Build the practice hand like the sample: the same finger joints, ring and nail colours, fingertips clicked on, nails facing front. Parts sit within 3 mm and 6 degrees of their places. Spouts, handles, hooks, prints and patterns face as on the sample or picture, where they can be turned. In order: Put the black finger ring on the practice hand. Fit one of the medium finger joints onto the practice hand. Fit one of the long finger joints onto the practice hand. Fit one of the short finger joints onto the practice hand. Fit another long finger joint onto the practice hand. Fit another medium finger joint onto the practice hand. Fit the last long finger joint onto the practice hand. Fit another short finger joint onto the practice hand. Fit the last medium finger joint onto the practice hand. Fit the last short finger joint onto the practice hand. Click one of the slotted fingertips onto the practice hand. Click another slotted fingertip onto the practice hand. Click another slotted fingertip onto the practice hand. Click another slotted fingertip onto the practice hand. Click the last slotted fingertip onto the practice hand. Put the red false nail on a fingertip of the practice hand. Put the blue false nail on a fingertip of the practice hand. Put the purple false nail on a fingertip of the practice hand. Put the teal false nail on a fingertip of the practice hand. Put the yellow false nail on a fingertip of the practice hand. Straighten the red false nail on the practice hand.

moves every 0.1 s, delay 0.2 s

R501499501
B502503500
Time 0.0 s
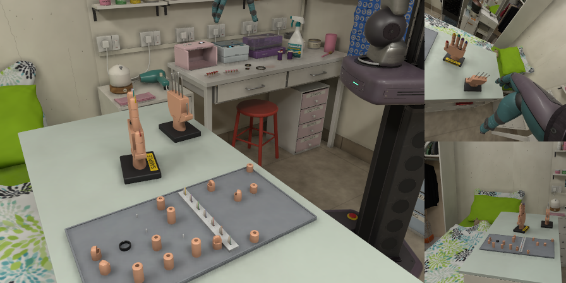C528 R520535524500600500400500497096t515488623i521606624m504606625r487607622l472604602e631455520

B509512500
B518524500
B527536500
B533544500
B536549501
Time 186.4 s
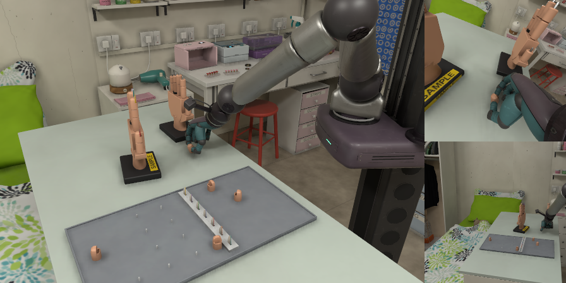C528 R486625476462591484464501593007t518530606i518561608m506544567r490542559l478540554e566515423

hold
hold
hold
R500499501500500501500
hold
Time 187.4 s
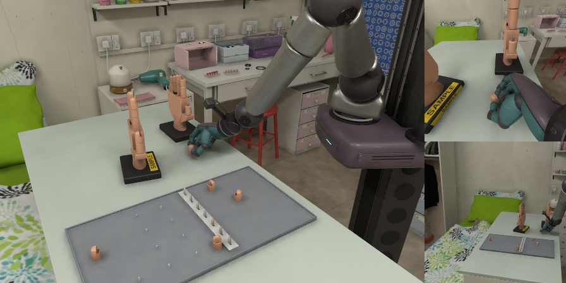C528 R485625476441579481471501596007t518530607i518561608m506544567r490542559l478540554e562513428

R501505500503501501500m500500501l501500501
R501506500504502501500r500500501
R501505501504501502500
R501503501503501501500
hold
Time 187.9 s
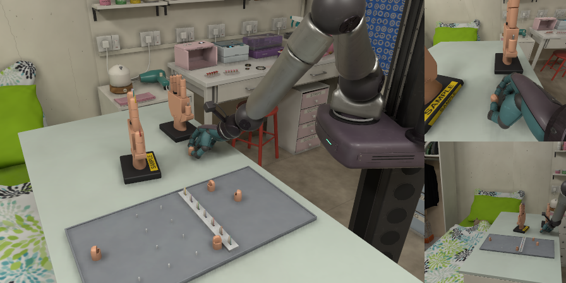C528 R485627476441579485472498596007t517530607i518561608m506544567r490542560l479540554e563516424

R501500501
hold
hold
Ri500498499
Rt500500499i500499500
R501499501t500499500i500501500
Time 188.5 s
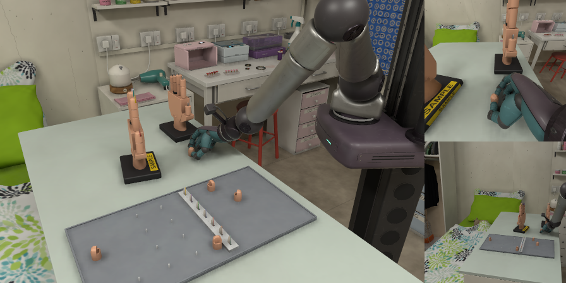C528 R485627476440579486473496596007t518530607i518561608m506544567r490542560l479540555e564519421

Rt500496501i500503500
Rt500494501i500505500
Rt499494500i499506499m500499503r500500502l500500502
Rt499498500i499504500m500499505r500498503l500499503
Rm500499505r500498503l500498503
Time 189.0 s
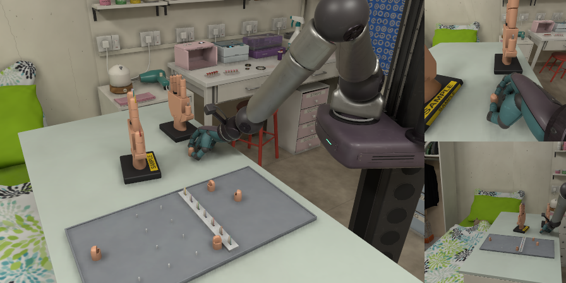C528 R485627476440579487473496596014t518526607i518565608m506544568r490542560l479540555e564519421

Rt500502499m500500504r500499503l500499503
Rt500501499
R501496501r500500502
R501487501t500503499i500497499m500500499
R501478501500499500500t500501500i500499500m500500501r500500501
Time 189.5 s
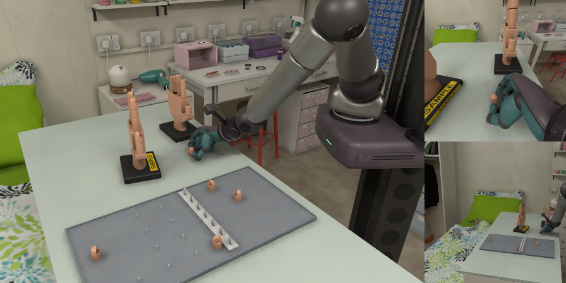C528 R485627476440579487473496596015t517525606i517568608m506543574r490540565l478539559e564519421

R500473501501493496500t500502500i500498499m500500499
R499474502503485492500t500500501i500500501m500500501
R497480503505475487500
R496486503508468484500
R496489502511463483500
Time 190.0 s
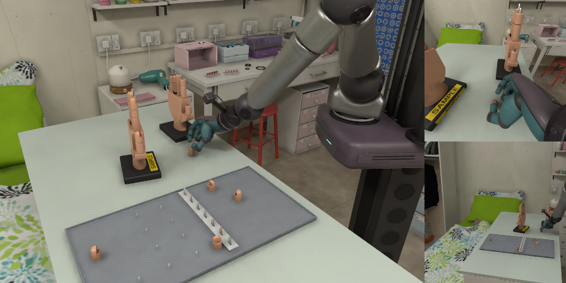C528 R485618476448584481460496592013t517527607i517566608m506543574r490540566l478539559e567508430

R496490501513462483500
R496491500515461484500
R496493500517461486500
R497494500518461488500
R497495499519461490500
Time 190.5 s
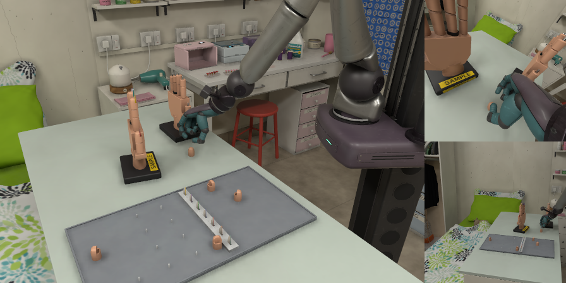C528 R484616476478595478422496563013t517527607i517566608m506543574r490540566l478539559e565497451

R498496498520462492500
R499497498521462495500
R500497497521462497500
R500498497522462499500
R501498497522462502500
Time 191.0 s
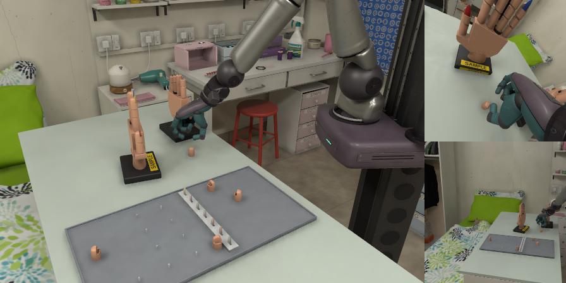C528 R484615476497600500401497513013t517527607i517566608m506543574r490540566l478539559e565493467

R502499498521461504500
R503500498520461506500
R503501499520462508500
R503502499519462511500
R504502499518462513500
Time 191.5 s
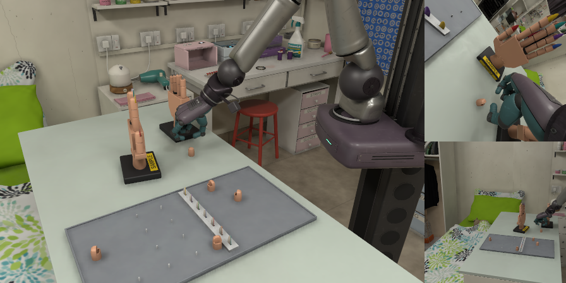C528 R484614476483594529411498454013t517527607i517566608m506543574r490540566l478539559e565492472

R505503500516462515500e491506492
R505503501514462516500
R505505502512462518500
R504507503510464518500
R503510503507472515500
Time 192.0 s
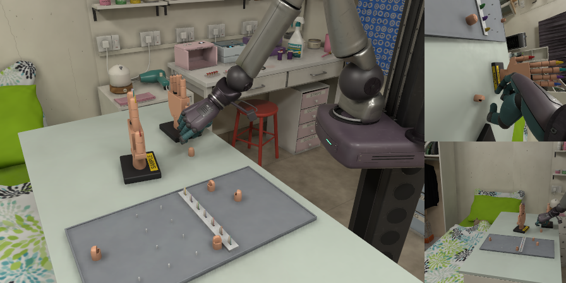C528 R484615476448580531448499414013t517527607i517566608m506543574r490540566l478539559e561495470

R502511502504481510500
R502509502
hold
R501501501500499501500
hold
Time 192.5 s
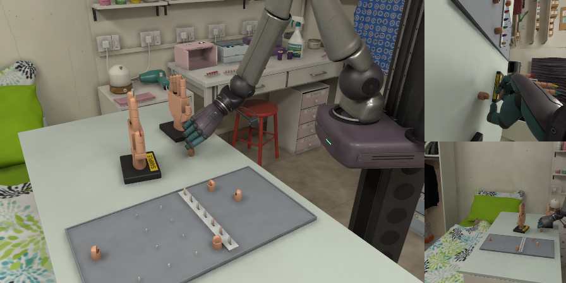C528 R484618476431570520473500404013t517527607i517566608m506543574r490540566l478539559e554499472

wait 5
R500504501
R499508501500501500500
R499512501
R500514500t501505500i501494500
R501514500
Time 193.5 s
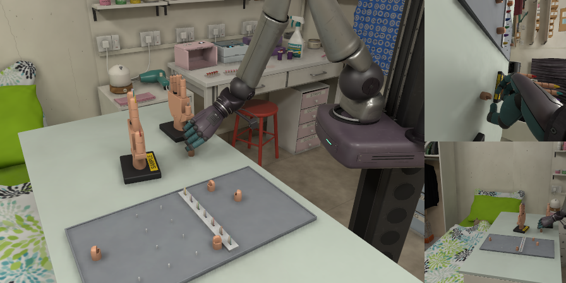C528 R483620476431569520473500404013t517527607i517566608m506543574r490540566l478539559e552501472

R501514501i501494500
R501509501i500496499
Rt500499499i500499499
Rt500500499i500496498m500500499
Rt501504498i501494497m500500497r500500497l501501498
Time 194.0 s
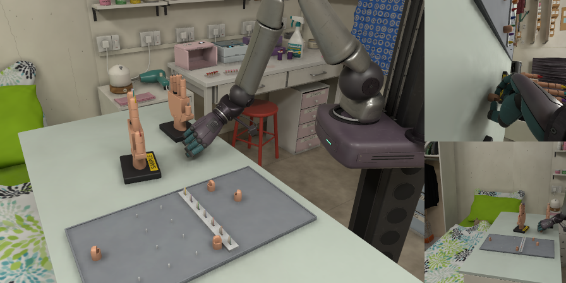C528 R483625476431569520472500404006t517531607i518561608m506543574r490540566l478539559e547505472

Rt501505498i501494497
Rt501504498i501495498m500500497r500500497l501501497
Ri501494497m500500497r500500497
Rt500504498i501493497m500500497l500500498
R501497501m500500497r500500497l500500498
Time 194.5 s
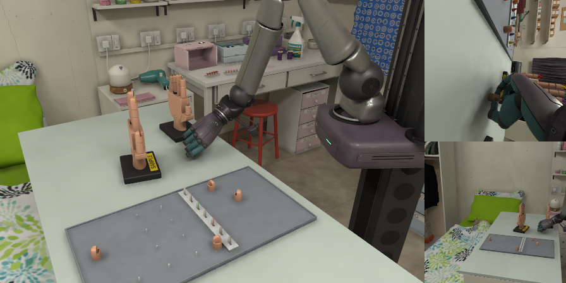C528 R483625476431569520472500404005t518532606i518560608m506543570r490540562l479540556e547505472

R501490501m500500497r500500497l500500498
R500478503500502500500i501493497m500500497l500501498
R500465506500504500500t500500499i501496498m500500497r500501497l500501498
R499455512500510500500m500501498r500501498l500501498
R499449519500515500500r500501499
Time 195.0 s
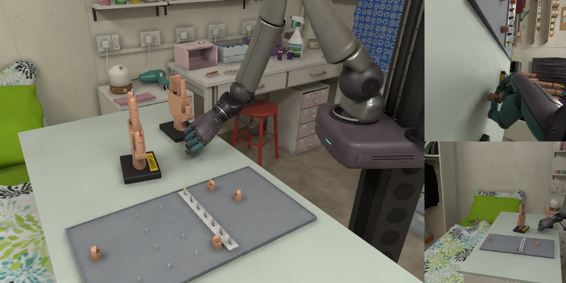C528 R483621477431570521471500404004t518532606i518560608m506543566r490540559l478541554e549503472

R498449525500520500500r500501500
R498452529500523500500l501500500
R497458530500524500500
R497463530500524500500
R497467530500524500500
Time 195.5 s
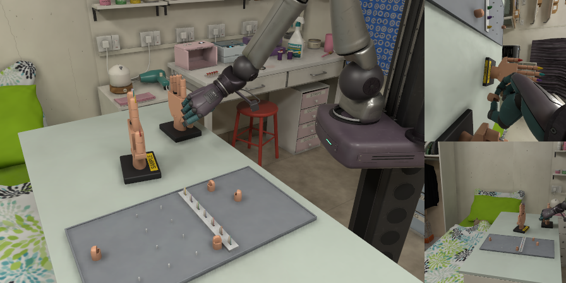C528 R482601487439570538447500415006t518531606i518560608m506544564r490542558l479541552e571489473

R497470530500524501500
R497475530500524501500
R497481529500523500500m500500501
R497490524500519500500
R498500517500513500500t500502499m500500499r500501499
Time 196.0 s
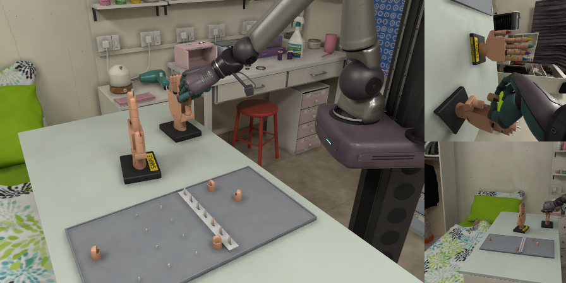C528 R481590499453569554424500435006t518531606i518560608m506544564r490542558l479541552e580486472

R500506509500507500500l500500499
R500506505t501504498i501494498m500501498
R501503502t500504498r499501499
R501501501501501500500
hold
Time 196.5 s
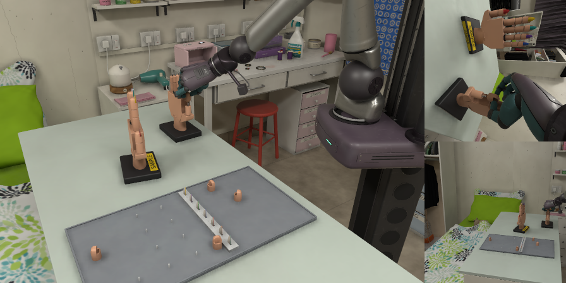C528 R481590504462570561415500447006t518532607i518560608m506545563r490543557l478541551e578487467

hold
hold
hold
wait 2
R501500500500501496500t500507496i501491495
R500500500500503491500t501511494i502487493
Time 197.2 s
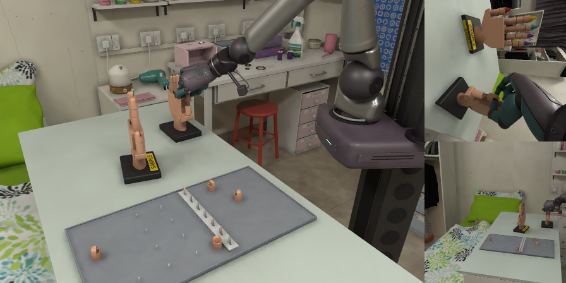C528 R481590504462569561415500448006t518532607i518560608m506545563r489543556l478541551e578488466

R500501500500504489500
R500503501500504490500t501510495i502488494
R501506501500503493500t501509495i502489494r500500499
R501509501
R501511500
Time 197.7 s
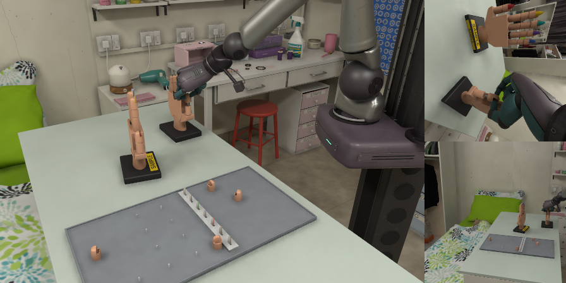C528 R481591504473573563413510451006t518532607i518559609m506545563r489543556l478541551e578488467

R502513500
R502515500t502511494i503487493
R503516501t503513493i503485492
Rt504514493i503483490
Rt505516491i501483490
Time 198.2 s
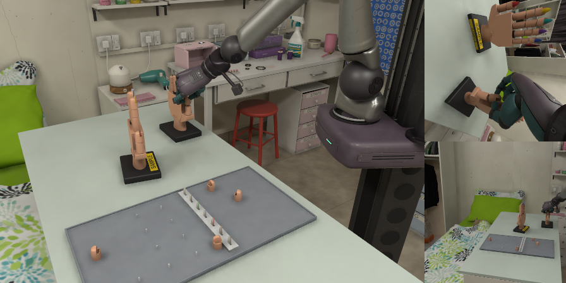C528 R481595504475573563413511452004t515533606i521559608m506545563r490543556l478541551e574489466

R503504501t506518490i503481489
R503499501i503480489
R502498501
R502498501500500500500t506518489
hold
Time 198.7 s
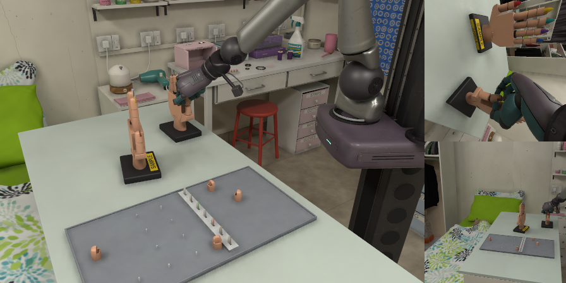C528 R481595504475574563413512452004t514533606i518559607m506545563r490543556l478541551e574489466

hold
hold
hold
Rt504517490i504481488
hold
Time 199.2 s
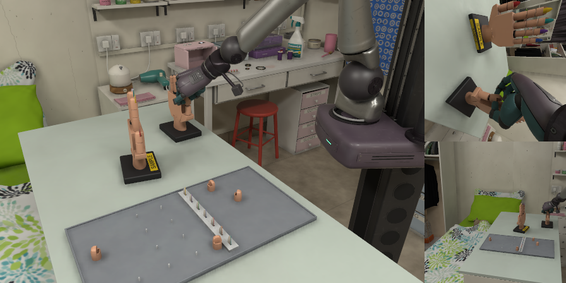C528 R481595504475574563413512452004t515533606i519559608m506545563r490543556l478541551e575489466

hold
R502501501498501504500t505524484i506476482
R503501502496501507500t505527481i507473478
R503501502494501510500t505528480i507472478
R503501501494501511500
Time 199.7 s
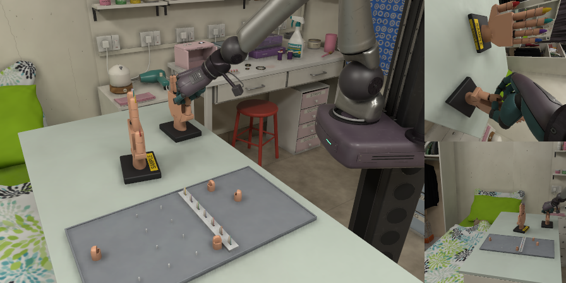C528 R481595504473574562413508452004t515533606i518559608m506545563r490543556l478541551e575489466

R503501501494501511500
R502502501495501510500
R502506501496501507500
R502509501
R502512501
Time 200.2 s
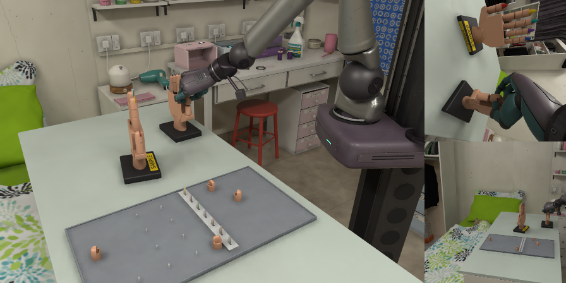C528 R481595504463574557412492453003t514534606i518559608m506545563r490543556l478541551e574489466

R502514500
R502514500t509525482
R503511500
R502504501
R502499501
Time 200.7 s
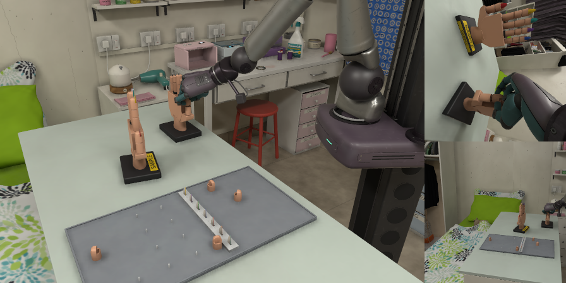C528 R481597504462574556412490454002t510536605i518560607m506545563r490543556l478541551e572490466

R502497501
R501495501
Rt510526481
R501496500
hold
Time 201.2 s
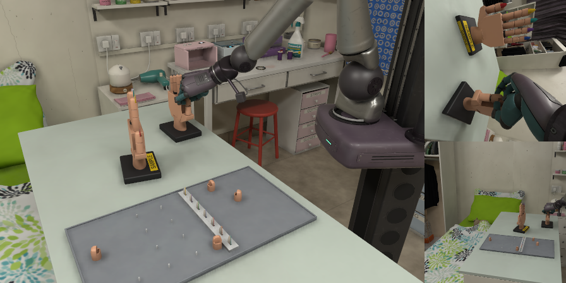C528 R481596504463574556412491454002t512535606i518559608m506545563r490543556l478541551e573489466

hold
R501497500
hold
hold
R501498500500503503500
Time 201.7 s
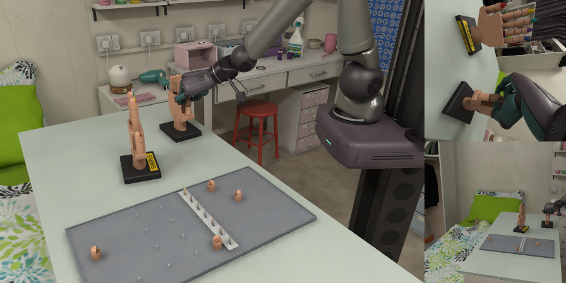C528 R481596504463574556412491453002t513535606i518559608m506545563r490543556l478541551e574489466

R502498500501506506500
R502498499501508509500e494509471
R502498499502508510500
R502498500502506507500
hold
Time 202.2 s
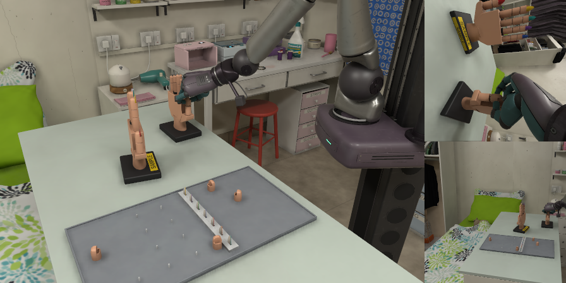C528 R481596504461570560410484460003t513535606i518559608m506545563r490543556l478541551e572492459

hold
hold
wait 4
R501496500t503515491i503483491
R501495500t500500501i500499500
R501494500t500498500i500502500
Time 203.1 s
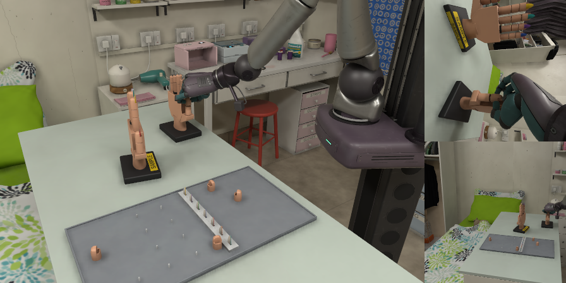C528 R482595504461568562409482462003t513535606i518560608m506545563r490543556l478541551e571493456

Rt500496500i499504499
R501496501t500491498i499510498m500499503r500499502l500499502
Rt501487498i498513498m500498506r501497503l501497503
Rt502490499i498509499m500498507r500498506l500498505
Rt502496500i499504500m500499507r500499504
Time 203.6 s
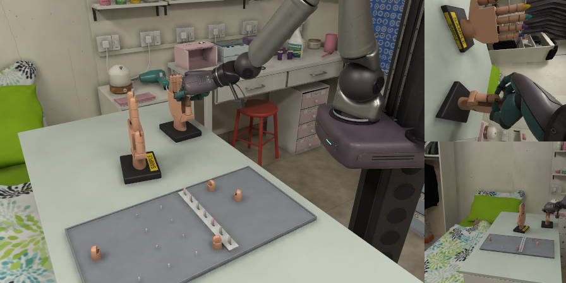C528 R481594504461568562409482462013t513527606i518567608m506545564r490542557l478541552e572492456

Rt502500501i500500501m500500505r500500503l500500503
Rr500500502
R502494501t501504500i500495500m500501502r500500504l501500503
R502484501t501505500i501495500r500500504l501500503
R502474498499498500500i501495500m500500501
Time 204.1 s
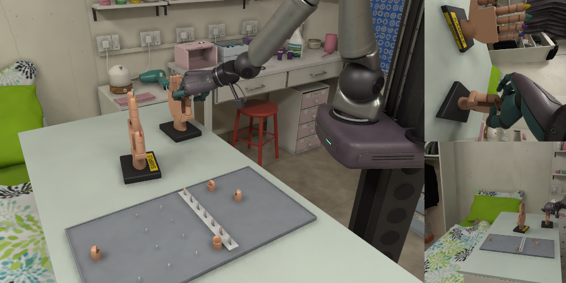C528 R481594504461568562409482462022t516521606i517573608m506543573r490540563l478539557e573492456

R503469494498495499500i500497500
R505472486496490498500i500498500
R507479479494485496500t500502500
R509486474493481494500t500502499i501495498m500500499r500500499l500500499
R510491472493479494500t500501499i500498499m499500500r500499500l500501500
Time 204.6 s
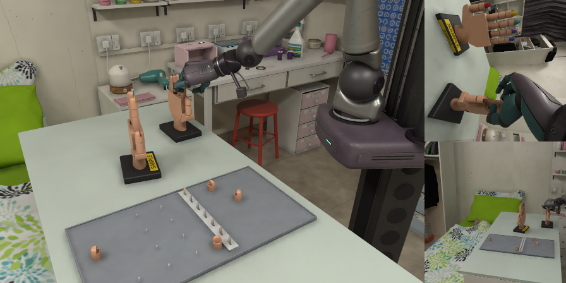C528 R482585502459570559411482458014t517526606i517567608m506543574r490540566l479539560e582487463

R510494472493478493500t501500500i500501500
R510498472494478493500t500500501m500500501r500500501l500500501
R509500471494478492500
R510504465494474490500
R512507458493469487500
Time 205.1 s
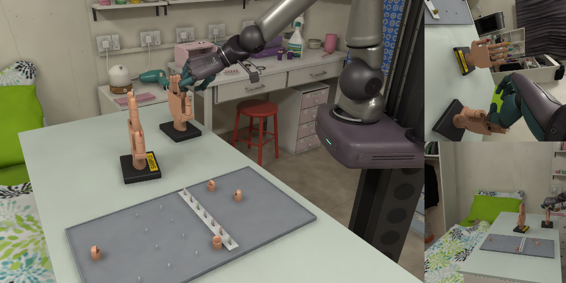C528 R485582489451579537426484434012t517527606i518567607m506543574r490540566l479539560e593483477

R515512452494464484500
R516514450495462482500
R516517448497461481500
R515519447498461481500
R514521446500461482500
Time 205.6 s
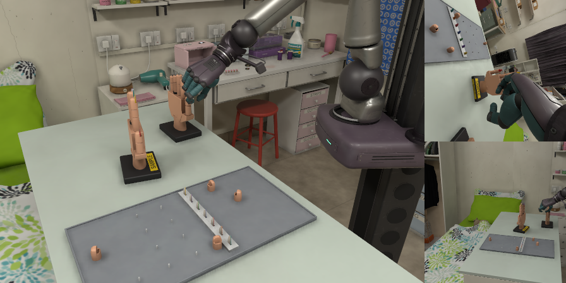C528 R490585470456589509460489409012t517528607i517567607m506543575r490540567l478539560e585485477

R513523446502462482500
R512526446504462483500
R512530445506462483500
R512536446507463485500
R512542447508464486500
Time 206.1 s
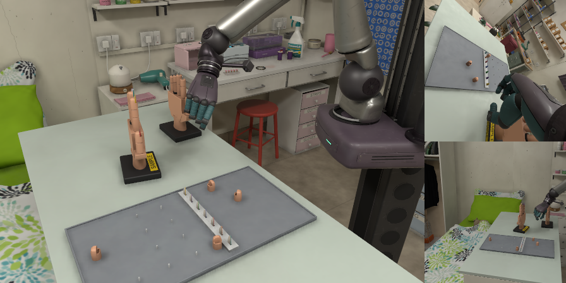C528 R495595447480598493510495401012t517528607i517567607m506543575r490540567l478539560e566492471

R511544456508470489500
R509543467506478492500
R506536481504487496500
R503528491
R501517497
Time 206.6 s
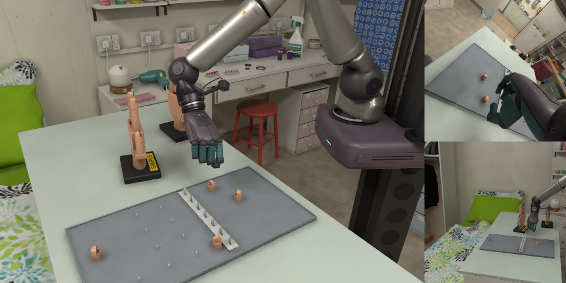C528 R500612429499600499551500414012t517528607i517567607m506543575r490540567l478539560e549505460

R501508500
hold
R501500501
hold
hold
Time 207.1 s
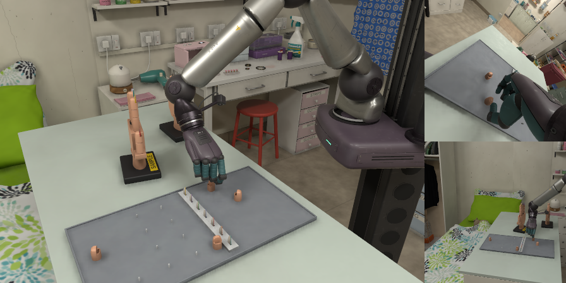C528 R500618427500600500554500416012t517528607i517567607m506543575r490540567l478539560e547508459

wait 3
R501503501500499500500
R500507502
R500512502
R500514501t500505500i500495501
R501515501
R501514501
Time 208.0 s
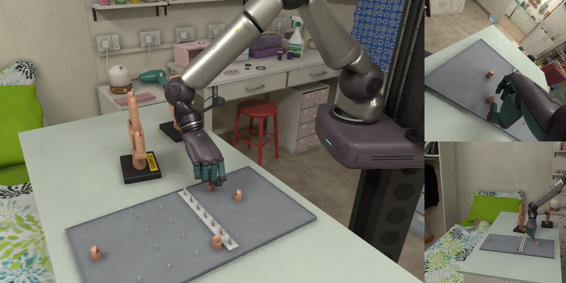C528 R500620427500600500554500416012t517528607i517567607m506543575r490540567l478539560e545510458

R501509501i501495500e494505503
Rt500497500i500498499
Rt501500498i501496497m500500499r500500498l500500499
Rt501504497i501494496m500500497r500500497l501500497
Rt501507497i501494497
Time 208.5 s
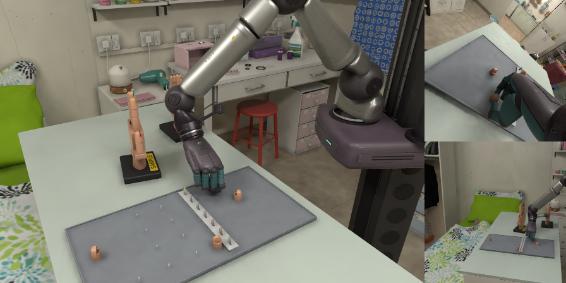C528 R500625427500600500554500416007t517531607i518561608m506543575r490540567l478539560e544511459

Rm500500497r500500497l501501497
Rt500507498i501493498m500500497r500500497l501501497
Rm500500497r500500497
R501499501500501500500t500507497i501492497m500500497r500500497l500500498
R501497501500505500500m500500497r500500497l500500498
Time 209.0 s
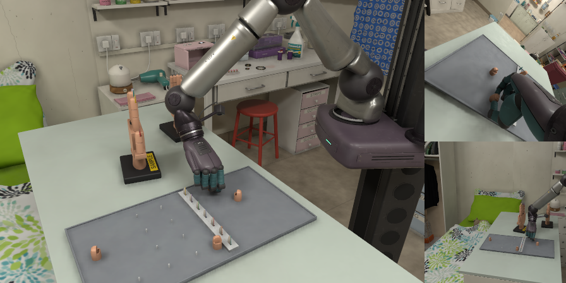C528 R500625427500600500554500416005t518532606i518560608m506543570r490540562l479540556e544511459

R501496501500513500500
R501497501500523500500m500500497r500501497l500501498
R501498502499532500500
R501498502499537500500m500500497l500501498
R501499502500540500500
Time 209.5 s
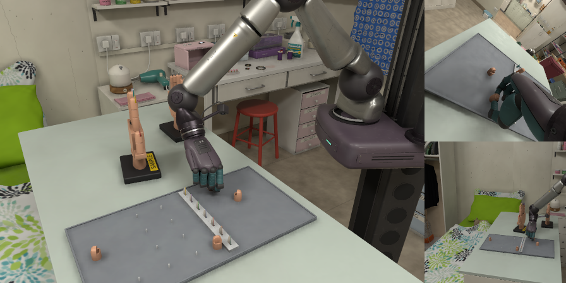C528 R500624427500600500544500410004t518532606i518560608m506543566r490540558l479540553e545510459

R501499502500541500500m500501498r499501499l500501499
R501499502500541501500
R501499502500541501500
R502499502500541500500m500501500r500502499
R501499502500541500500
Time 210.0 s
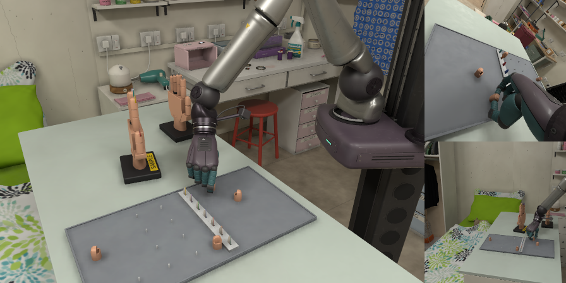C528 R500624428500600500485500401005t518533606i518560608m506544563r490542556l478542551e554501462

R501499502500541500500
R501499502500541500500
R502499503501541500500
R502499503501541500500
R503500502501539500500
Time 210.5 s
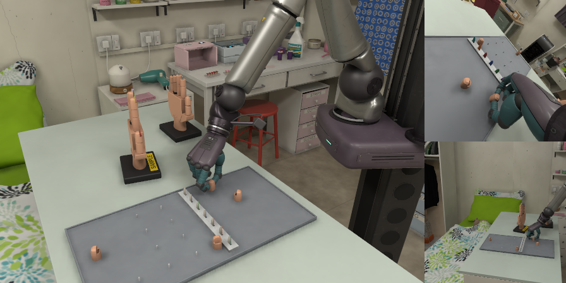C528 R500624428500600499433499425005t518533606i518560608m506545563r490543556l478542551e561497461

R502499502500536500500
R501500501500528501500
R500501501500519501500
R500503501500510501500
hold
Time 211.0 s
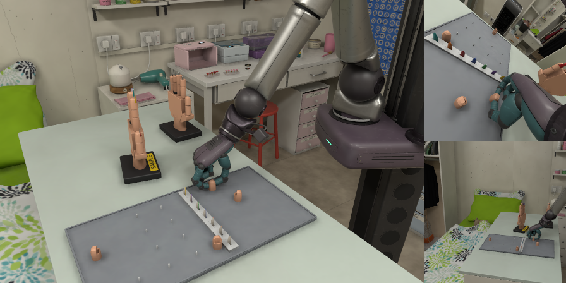C528 R501624428500600500406500466005t518533606i518560608m506545563r490543556l478542551e571497445

R500501501
hold
hold
R501499501
hold
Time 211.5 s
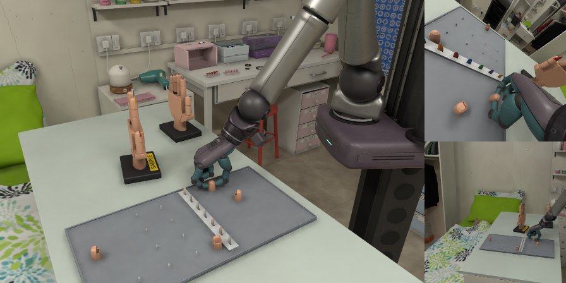C528 R501625429500600500404500471005t518532606i518560608m506545563r490543556l478542551e572498442

hold
hold
R500500501t501504498i501495498
Rt500501500i500499500
Rt500498500i500502500
Rt500496500i500504500
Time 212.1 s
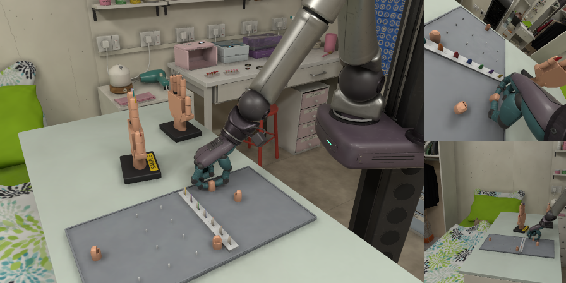C528 R501625429500600500404500471005t518532606i518560608m506545563r490543556l478542551e572498442

Rt499494502i499505500
R500500500t499496501
Rt500499500m500499505r500499502l500500502
Rm500498507r500498506l500499504
Rm500498507r500498504
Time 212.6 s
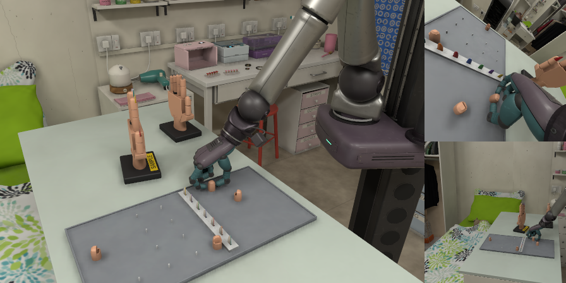C528 R500625429500600500404500471014t517527607i517566608m506545564r490543556l478542551e572498442

R501499501i500500499m500500506r500498507l501498506
R501495501m500500504
R501485501m500500503r500499505
R501477501501498500500m500500502
R501474500503491501500l500499501
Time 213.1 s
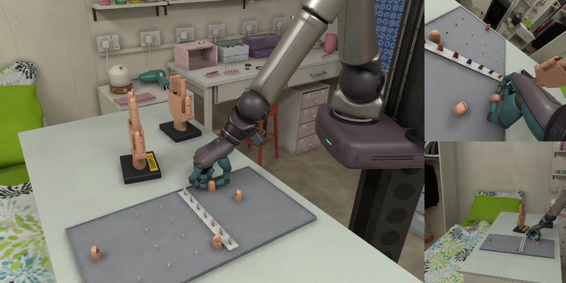C528 R500625428500600500404500471012t518528606i517566608m506543573r490540564l479540558e572498442

R501477500505481502500
R500483499508471504500l500500501
R500488499510464506500
R500492498510461508500
R501494498510459510500e485499538
